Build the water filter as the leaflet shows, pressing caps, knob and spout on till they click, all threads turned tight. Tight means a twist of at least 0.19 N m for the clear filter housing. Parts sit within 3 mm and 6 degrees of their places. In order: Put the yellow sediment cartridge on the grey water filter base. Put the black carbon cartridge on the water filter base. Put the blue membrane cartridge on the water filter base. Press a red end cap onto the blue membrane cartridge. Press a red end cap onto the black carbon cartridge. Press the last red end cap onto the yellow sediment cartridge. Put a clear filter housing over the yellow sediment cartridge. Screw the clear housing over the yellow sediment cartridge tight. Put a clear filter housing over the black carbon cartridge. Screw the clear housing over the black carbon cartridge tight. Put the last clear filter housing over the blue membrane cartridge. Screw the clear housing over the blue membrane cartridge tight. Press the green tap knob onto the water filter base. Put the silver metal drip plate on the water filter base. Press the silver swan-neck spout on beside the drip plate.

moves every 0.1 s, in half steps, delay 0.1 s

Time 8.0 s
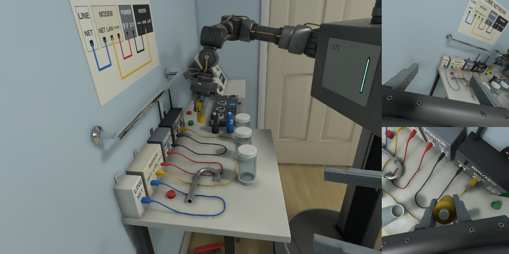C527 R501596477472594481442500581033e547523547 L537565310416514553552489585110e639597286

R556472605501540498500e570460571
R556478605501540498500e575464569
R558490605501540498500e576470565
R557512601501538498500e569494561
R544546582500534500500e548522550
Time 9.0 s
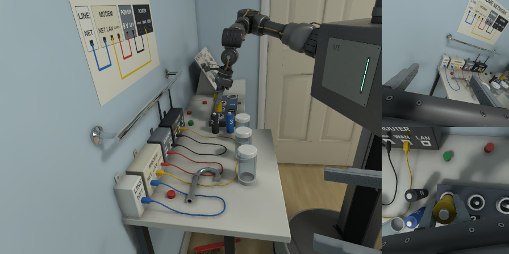C527 R519607513467594497492500600033e566524567 L537565310416514553551488585110e639597286

hold
hold
hold
R499508502
R499516502
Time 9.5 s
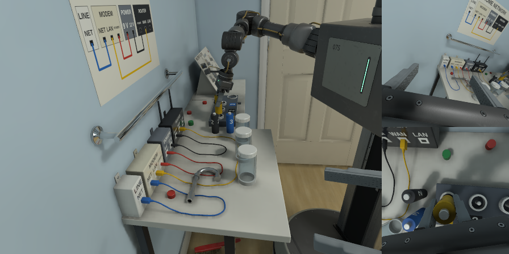C527 R519608513467594497492500600033e566524567 L537565310416514553551488585110e639597286

R499524502
R500524500
R500524500
R500522500
hold
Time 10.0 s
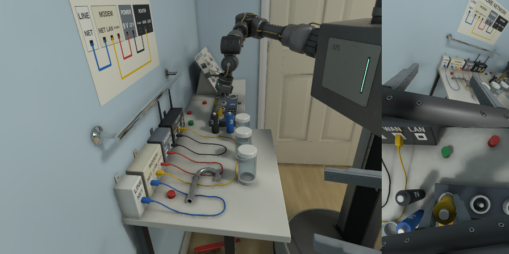C527 R519614513467594497492500600033e565528567 L537565310416514553551488585110e639597286

R500504500
hold
hold
R500500500500500500517
hold
hold
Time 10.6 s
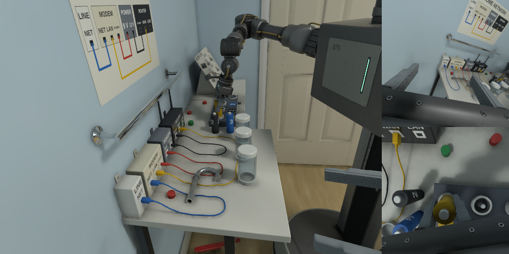C527 R519615513467594497492500600043e565528567 L537565310416514553551488585110e639597286

hold
hold
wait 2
R500472500
R500440500
R500408500500504500500e519444499
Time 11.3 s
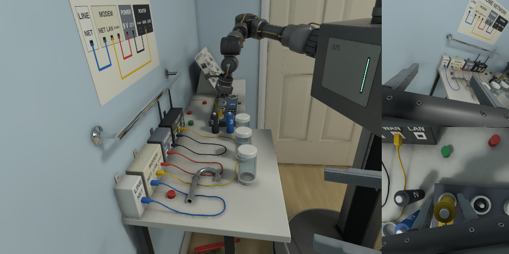C527 R519609513467594497492500600050e566526568 L537565310416514553551488585110e639597286

R501392496500506500503e519430491
R496384486500510500500e515412477
R492396472500512500506e501412461
R482454449500514500500
R476518426501514498500
